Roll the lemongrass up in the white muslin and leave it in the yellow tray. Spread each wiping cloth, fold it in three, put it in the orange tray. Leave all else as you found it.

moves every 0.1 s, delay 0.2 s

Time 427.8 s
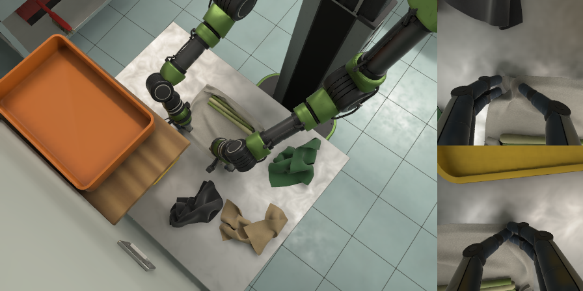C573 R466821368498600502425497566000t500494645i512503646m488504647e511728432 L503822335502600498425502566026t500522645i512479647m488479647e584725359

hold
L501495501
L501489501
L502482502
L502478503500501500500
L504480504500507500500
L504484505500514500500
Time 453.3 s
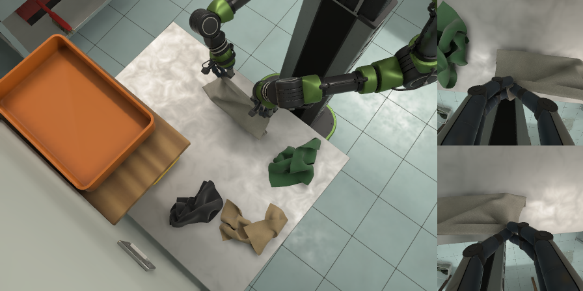C573 R503795407499600502425498566000t500494645i512503646m488504647e557721469 L536797373502600498425502566000t500506645i512497647m488495647e633726376

R508515510501500499500 L508514510
R507516509501500499500 L508515509
R506517507502500499500 L508516508502500499500
R506517507502500499500 L507515507502500499500
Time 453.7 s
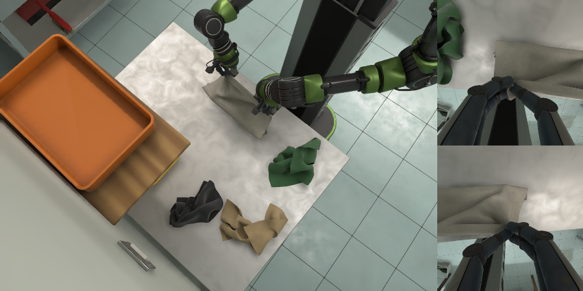C573 R506801410500600504425497566000t500494645i512503646m488504647e559720469 L539801377504600500425503566000t500506645i512497647m488495647e635726375

R505516505502500499500 L506515506502500499500
R504514505501500499500 L504515505501500499500
R503513504 L504514504501500499500
R503513504501500499500 L503513504501500499500
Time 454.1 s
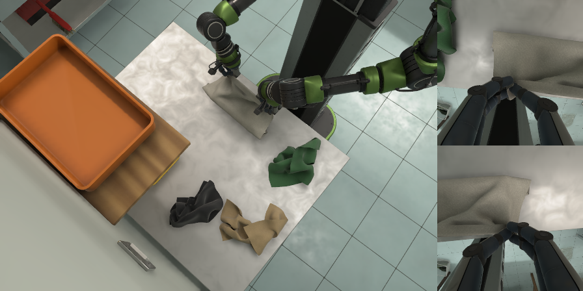C573 R508806413501600506425497566000t500494645i512503646m488504647e559721469 L542806379505600502425502566000t500506645i512497647m488495647e635726375

R502513503 L503513503
R502513503 L502513503501500499500
R502513502501500499500 L502513503
R502514502 L502512502501500499500
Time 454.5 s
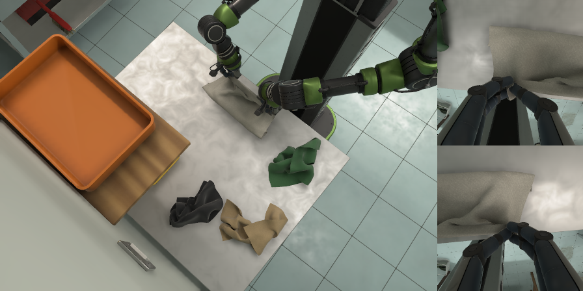C573 R508811414502600507425497566000t500494645i512503646m488504647e558721468 L543811380506600503425503566000t500506645i512497647m488495647e633726374

R502514502 L502513502
R501513502 L501512501
R501510501 L501510501501500500500
R500507500501500499500 L501507501
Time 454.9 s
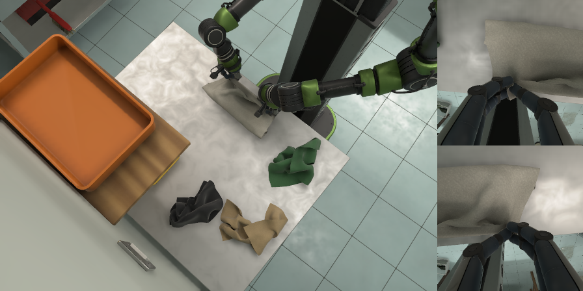C573 R509816415503600508425497566000t500494645i512503646m488504647e557722467 L543816381507600504425503566000t500506645i512497647m488495647e632727374

R501504500 L501504500
L500502500
hold
hold
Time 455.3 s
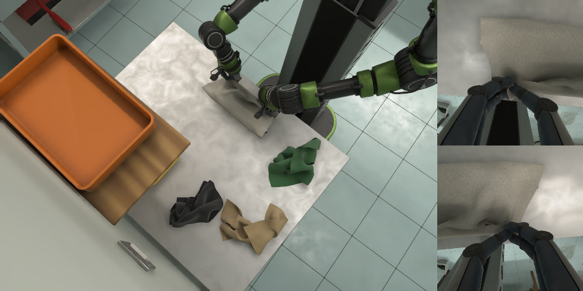C573 R509818415504600509425497566000t500494645i512503646m488504647e555722466 L544818381507600505425502566000t500506645i512497647m488495647e631727374

hold
hold
hold
R499500500 L500500500
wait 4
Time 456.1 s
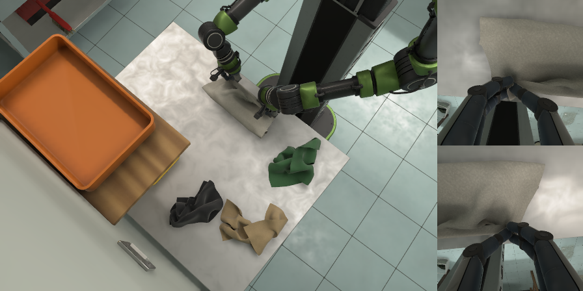C573 R509818415504600509425497566000t500494645i512503646m488504647e555723466 L543818381507600505425502566000t500506645i512497647m488495647e631727374

hold
hold
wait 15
R501503501t500522487i500484491m500483491 L501503501t500478487i500518490m500519490
R501505502t500507494i500498496m500496496 L502505501t500492494i500504495m500505495
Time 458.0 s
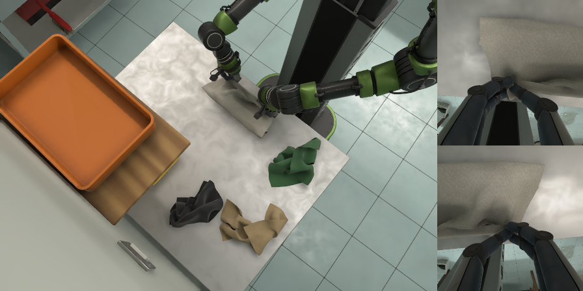C573 R509818415504600509425497566000t500494645i512503646m488504647e555723466 L543818381507600505425502566000t500506645i512497647m488495647e631727374

R501506503t500488500i500513500m500513500 L503506502t500511499i500488499m500488499
R501505503t500483501i500520501m500516500 L503504501t500520501i500483500m500481500
R500503503t500478502i500522502m500522501 L503503500t500522502i500477501m500479501
R499501503t500487501i500513501m500514501 L503501499t500513501i500485501m500488501
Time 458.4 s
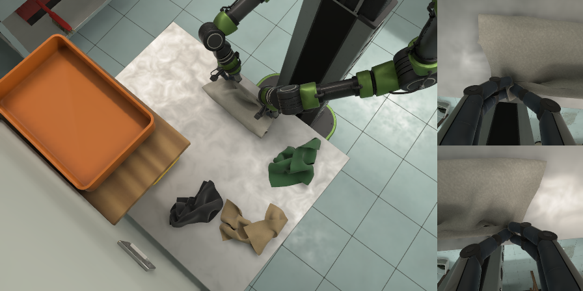C573 R509820415504600509425497566010t500486645i512513646m488512646e555723466 L544820382507600505425502566010t500515644i512489646m488487646e631727374

R498499503t500495500m500507500 L503499499t500504500i500493500
R498498502i500501500 L503498499
L502498499t500499500
hold
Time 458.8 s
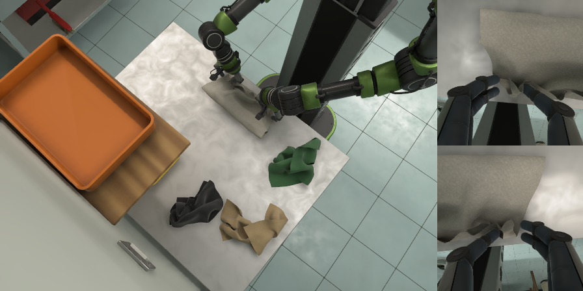C573 R509820416504600509425498566035t500474646i512525647m488525646e556723465 L545820381507600505425502566035t500527645i512475646m488475647e632727374

hold
hold
R500496500 L500496500
R500492500 L500492500
R500486500 L500487500
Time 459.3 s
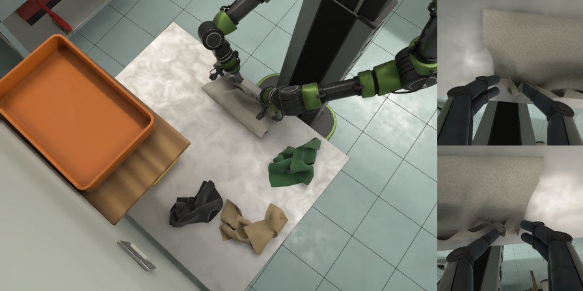C573 R509820416504600509425497566035t500474646i512525647m488525646e556723465 L545820381507600505425502566034t500526645i512475646m488475647e632727374

R501483501 L500483500
R501480501 L500480500
R501481501 L500481500
R500486500 L501487501
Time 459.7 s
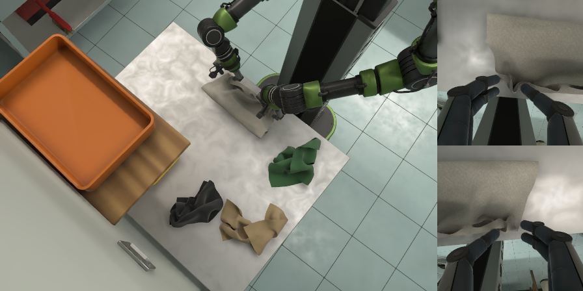C573 R509814416504600509425497566035t500474646i512525647m488525646e558722466 L545814381507600505425502566034t500526645i512475646m488475647e634726375

L501493501500500499500
hold
hold
hold
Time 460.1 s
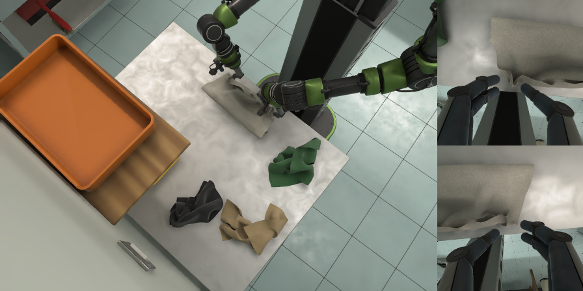C573 R509811416504600509425497566035t500474646i512525647m488525646e559721467 L545811381507600505425502566034t500526645i512475646m488475647e635726375

L500500500
R500499500499499500500t500496500i500504500m500504500 L500500499500501500500t500496500i500504500m500505500
R499496495498493501500t500487500i500513500m500513500 L502497494499506502500t500490500i500510500
R497493491497486501500t500480500i500520500m500520500 L503493488498513503500t500495500m500506500
R496491487497482502500t500484500m500516500 L504491484497517504500t500495500i500505500m500506500
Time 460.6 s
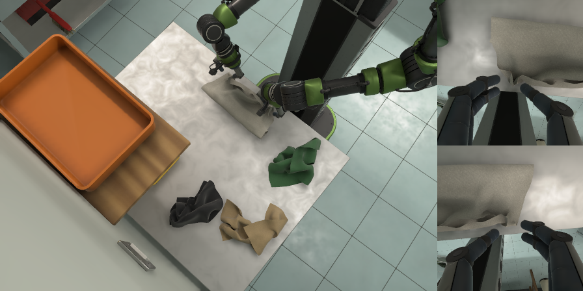C573 R508811416504600508423498564043t500469646i512530647m488529646e559721467 L545811380507600504426502568027t500522645i512478646m488478647e635726375

R496491486497480502500 L504490483497519504500t500497500i500503500m500505500
R497491485497479502500 L504491482497519503500t500493498i500504499m500504498
R498492485496479501500 L504491482496519503500t500498500i500501500m500502500
R498493485496479501500 L504491482496519504500t500494498i500504499m500505499
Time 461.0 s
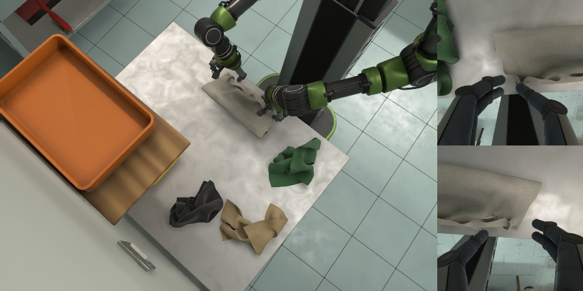C573 R507808411500600505411498545074t500454646i512545647m488545646e554723468 L547808375503600500442502582015t500516645i512485646m488484646e635726378

R499494485496479501500 L504492482496519504500t500502501i500499501m500500501
R500495486497479501500 L504493482497519503500t500502501
R501496486497480501500 L503493482497518503500
R501497486497480501500 L502494482496518503500
